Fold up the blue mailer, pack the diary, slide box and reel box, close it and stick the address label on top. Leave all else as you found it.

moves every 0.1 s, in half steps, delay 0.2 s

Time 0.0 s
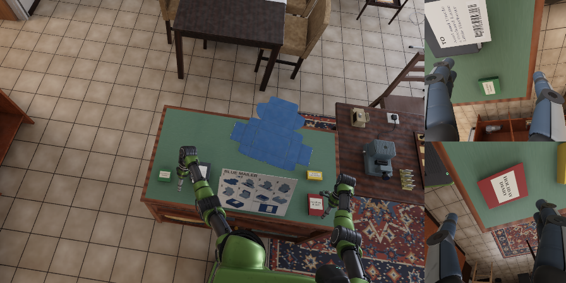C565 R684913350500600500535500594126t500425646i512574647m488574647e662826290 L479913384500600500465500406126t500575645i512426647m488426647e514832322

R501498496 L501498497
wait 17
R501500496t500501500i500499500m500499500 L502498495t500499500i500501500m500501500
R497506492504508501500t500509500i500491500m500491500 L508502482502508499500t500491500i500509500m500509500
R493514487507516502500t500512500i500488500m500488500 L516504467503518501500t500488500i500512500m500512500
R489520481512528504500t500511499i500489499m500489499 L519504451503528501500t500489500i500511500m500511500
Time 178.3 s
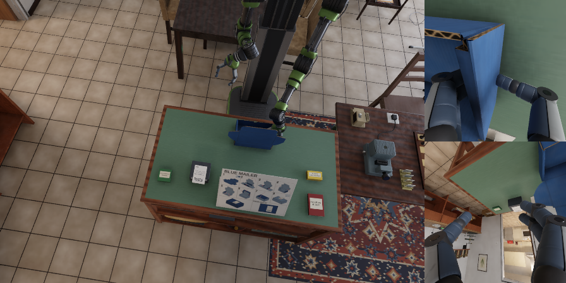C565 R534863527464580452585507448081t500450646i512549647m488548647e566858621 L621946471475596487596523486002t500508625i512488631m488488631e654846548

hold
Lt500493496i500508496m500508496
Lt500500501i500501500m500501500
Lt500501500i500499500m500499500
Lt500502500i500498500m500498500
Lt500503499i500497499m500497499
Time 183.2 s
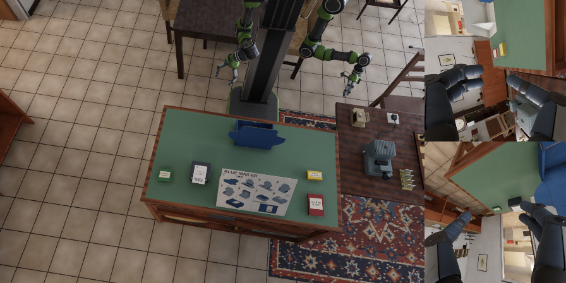C565 R534863527464580452585507448081t500450646i512549647m488548647e566858621 L729875518460539417523592532034t500526629i512475631m488475631e673860594

L561470589489454504500
L549468584488454502500
L531462582487456500500
L512456581487458500500
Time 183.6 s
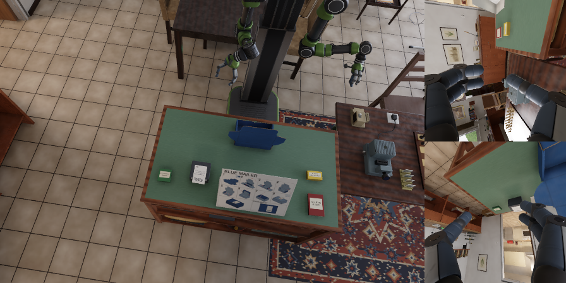C565 R534863527464580452585507448081t500450646i512549647m488548647e566858621 L741870533482532407511594531034t500526629i512475631m488475631e668860593

L495456574487466500500
L484462561492478501500
L481474543496488499500
L487486524
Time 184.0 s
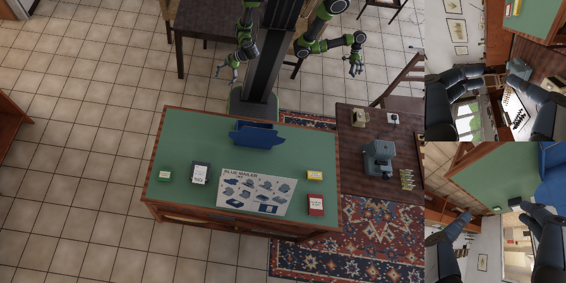C565 R534863527464580452585507448081t500450646i512549647m488548647e566858621 L743863546502526403505596526034t500526629i512475631m488475631e659858591

hold
hold
hold
hold
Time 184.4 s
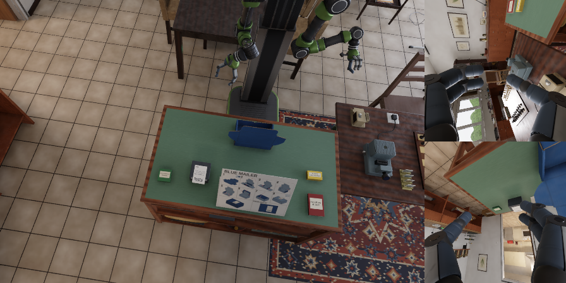C565 R534863527464580452585507448081t500450646i512549647m488548647e566858621 L741861549505525403505597525034t500526629i512475631m488475631e657858589

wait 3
L498500501
hold
hold
Lt500502502i500499502m500498502
Lt500513511i500488510m500488510
Lt500531517i500471516m500470516
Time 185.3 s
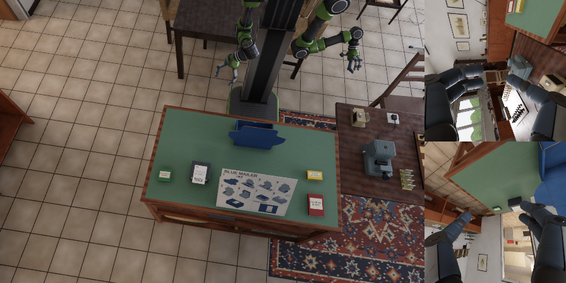C565 R534863527464580452585507448081t500450646i512549647m488548647e566858621 L741861549504525403505597525035t500526630i512474631m488475631e657858589

Lt500541513i500463513m500463513
Lt500533505i500469506m500469506
hold
Lt500508499i500490499m500490499
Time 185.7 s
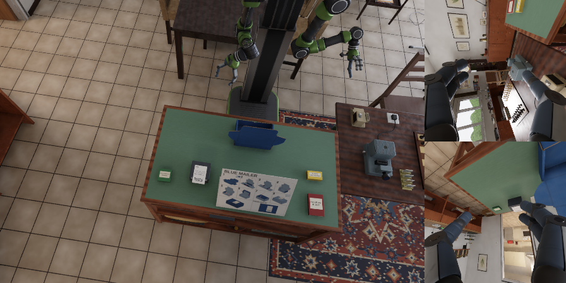C565 R534863527464580452585507448081t500450646i512549647m488548647e566858621 L741861549504525403505597525105t500562647i512441648m488440648e657858589

Lt500503499
Li500497499
Rt500499500i500501500m500501500
Rt500493501i500507501m500508501
Rt500483501i500515501m500517501
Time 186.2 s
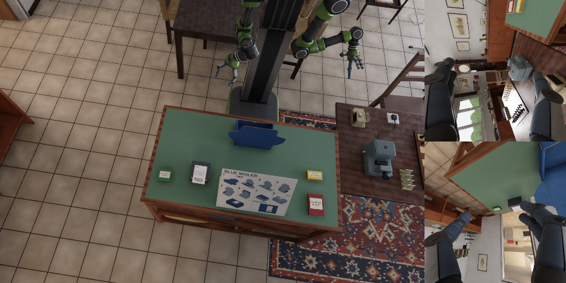C565 R534863527464580452585507448081t500450646i512549647m488548647e566858621 L741861549504525403505597525126t500575646i512426647m488426647e657858589

Rt500481501i500518501m500521500
Rt500484499i500518499
Rt500490499m500510499
Rt500495499
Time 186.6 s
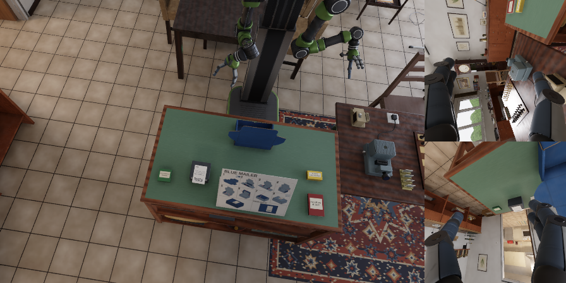C565 R534863527464580452585507448122t500430647i512569648m488569647e566858621 L741861549504525403505597525126t500575645i512426647m488426647e657858589

hold
hold
B500501498
B502503490
L501500502 B504507480
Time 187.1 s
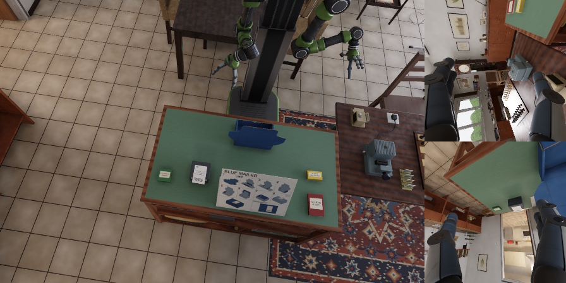C565 R534863527464580452585507448126t500425646i512574647m488574647e566858621 L741861549504525403505597525126t500575645i512426647m488426647e657858589

B505511469
B507514459
B509517450
B511519442
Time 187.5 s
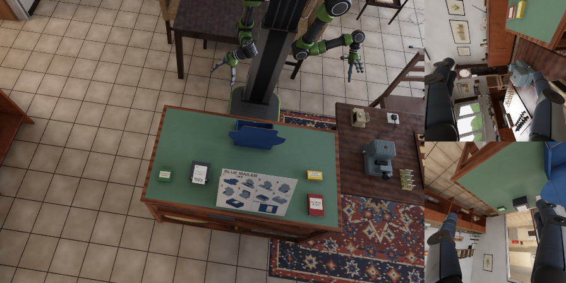C565 R531863532461580455581507442126t500425646i512574647m488574647e569858623 L739861539497525403507597525126t500575645i512426647m488426647e658858586

B512521435
B513523429
B514525425
B515526422
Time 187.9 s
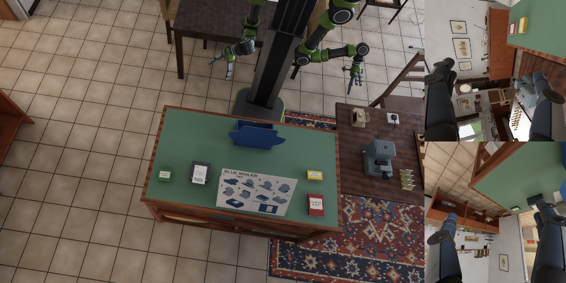C565 R526863544453580463569507428126t500425646i512574647m488574647e578858627 L731861514480525405511597523126t500575645i512426647m488426647e660858575

B515527420
B515526420
B515526422
B514525425
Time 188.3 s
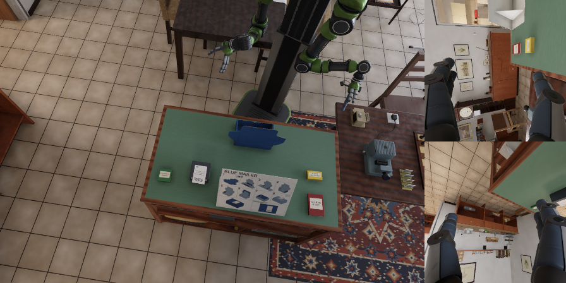C565 R522863563445580476548507413126t500425646i512574647m488574647e596858629 L712861480456525414517597520126t500575645i512426647m488426647e659858557

B513523429
B512521434
B511519441
B509517450
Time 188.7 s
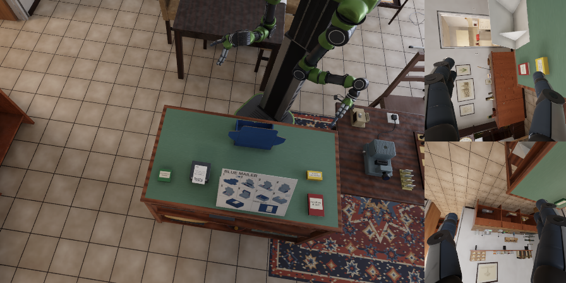C565 R522863579441580489528507404126t500425646i512574647m488574647e609858628 L690861457438525425521597516126t500575645i512426647m488426647e655858544

B508514459
B506511468
B504507479
B501503490
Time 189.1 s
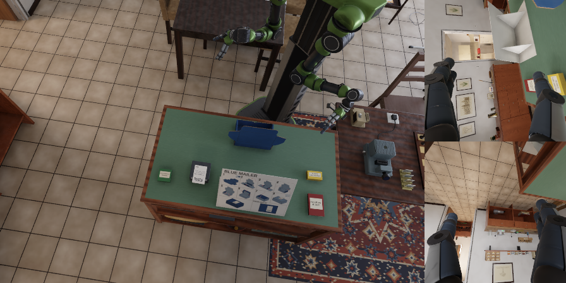C565 R524863588440580496516507401126t500425646i512574647m488574647e616858626 L675861445429525434522597513126t500575645i512426647m488426647e651858536

hold
hold
hold
hold
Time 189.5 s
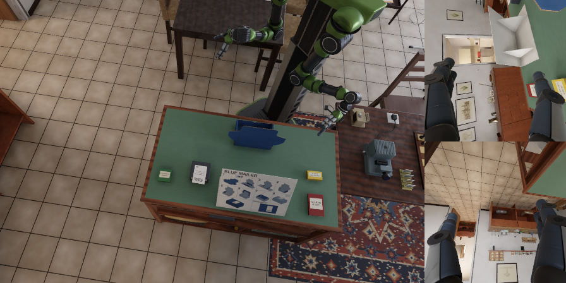C565 R524863590440580497514507401126t500425646i512574647m488574647e617858626 L672861445428525435523597512126t500575645i512426647m488426647e650858535

hold
hold
R500504500 L500504500
R501512502e500514500 L501512502e500514500
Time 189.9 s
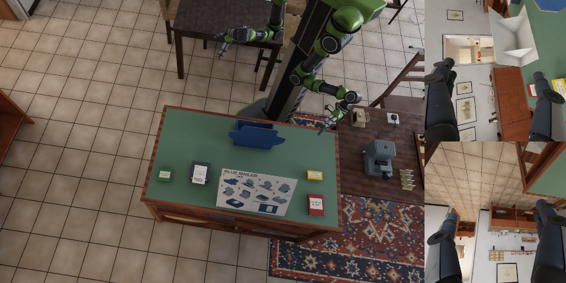C565 R524863590440580498514507401126t500425646i512574647m488574647e617858626 L673861445428525435523597512126t500575645i512426647m488426647e650858535

R501526502e500528500 L501526502e500528500
R501540502e500542500 L501540502e500544500
R501552502e503548501 L501552502e498548501
R500562500e504550505 L500560500e497550503
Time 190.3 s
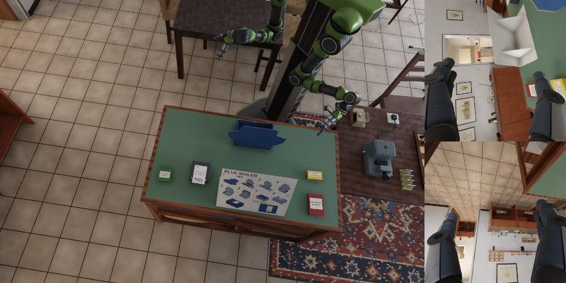C565 R524866590440580497514507401126t500425646i512574647m488574647e617860626 L673864445428525435523597512126t500575645i512426647m488426647e650860535

R503558501e503550503 L503558501e498550501
R503554501e501550502 L503554501e500552500
R503550501e500552500 L503552501e500552500
R501552502e500552500 L500552500e500552500
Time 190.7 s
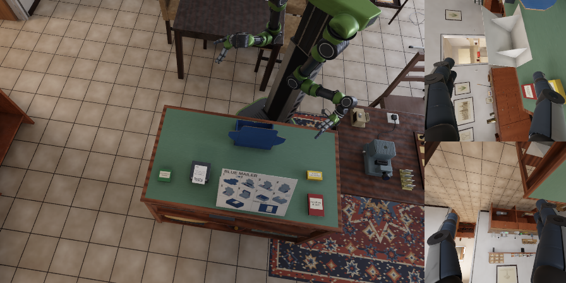C565 R524877590440580498514507401126t500425646i512574647m488574647e618870626 L673875445428525435523597512126t500575645i512426647m488426647e650870536

R500552500e500552500 L500552500e500552500
R500552500e500552500 L500552500e500552500
R500552500e500552500 L501552502e500552500
R501550502e499552498 L501548502e500552500
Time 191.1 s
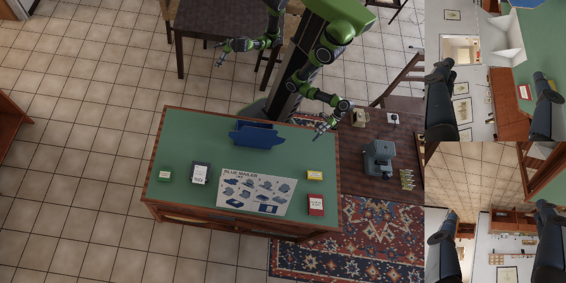C565 R524885590440580497514507401126t500425646i512574647m488574647e618877626 L673883445428525435523597512126t500575645i512426647m488426647e650877536

R501552502e500552500 L501550502e500552500
R501550502e499552498 L501550502e500552500
R501552502e500552500 L500552500e500552500
R500550500e500552500 L500552500e500552500
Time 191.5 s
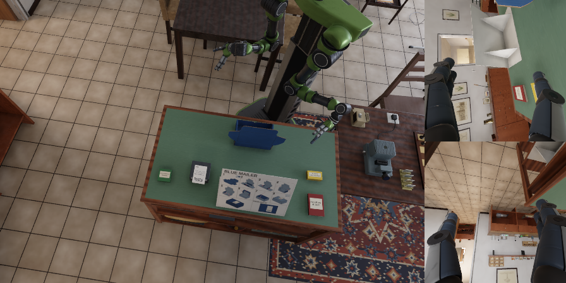C565 R524894590440580497514507401126t500425646i512574647m488574647e618886626 L673892445428525435523597512126t500575645i512426647m488426647e650886536

R500550500e500552500 L500550500e500552500
R502546499e497552499 L503546501e501552497
R503538501e494554496 L503536501e503554497
R501524502e494540496 L503524501e503538497
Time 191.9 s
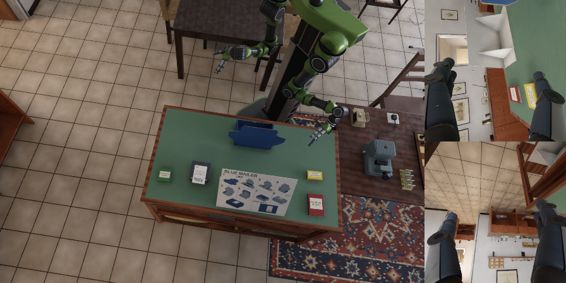C565 R524903590440580497514507401126t500425646i512574647m488574647e618895626 L672901445428525435523597512126t500575645i512426647m488426647e650895536

hold
hold
hold
L503502480505494502500t500497500i500503500m500504500
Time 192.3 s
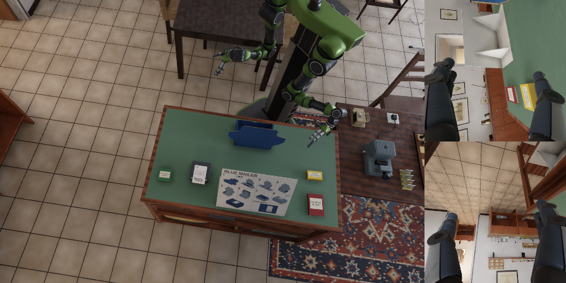C565 R524907590440580497514507401126t500425646i512574647m488574647e617902625 L673905445428525435523597512126t500575645i512426647m488426647e650902535

L507504455508488506500t500495500i500505500m500505500
L511506428515480512500t500495500i500505500
R502500499 L515510416520472514500t500496500i500504500m500504500
L512512415523468517500t500493502i500505501m500505501
L510514420525466517500t500499500i500501500m500502500
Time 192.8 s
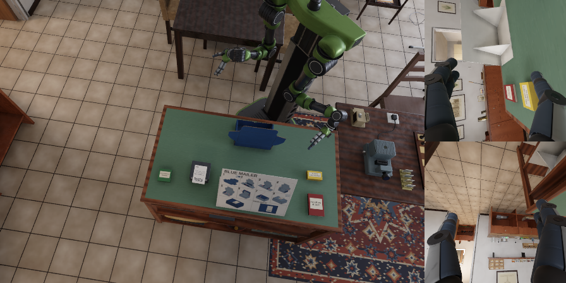C565 R524907590440580497514507401126t500425646i512574647m488574647e617902626 L674906436432526431517597520121t500569646i512432647m488431647e656903531

L506514428526466518500t500494501i500505501m500504501
L504514435526466518500t500502499i500499499m500498499
L503514442526466518500m500499499
L501516444525466517500
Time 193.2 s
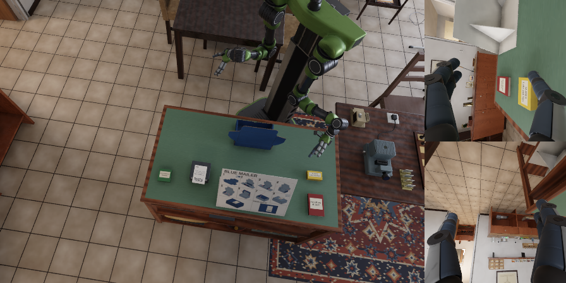C565 R524907590440580497514507401126t500425646i512574647m488574647e617902626 L676908422444531423502593536112t500564647i512436647m488435648e662904525

L502514446525466517500
L500516447526466518500
L501514449526466518500
L502514451526466518500
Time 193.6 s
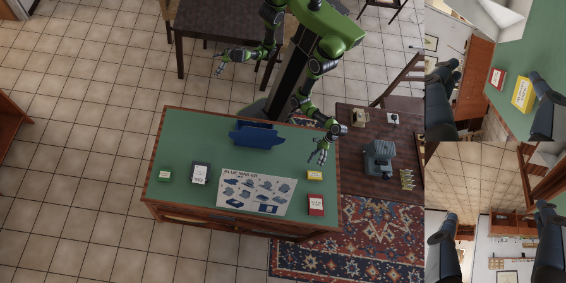C565 R524907590440580497514507401126t500425646i512574647m488574647e617902626 L676911412456538418484586548117t500567646i512433646m488434647e666904520

L502512451526466518500
L502512453526466518500
L500512453528466518500
L502512453528466518500
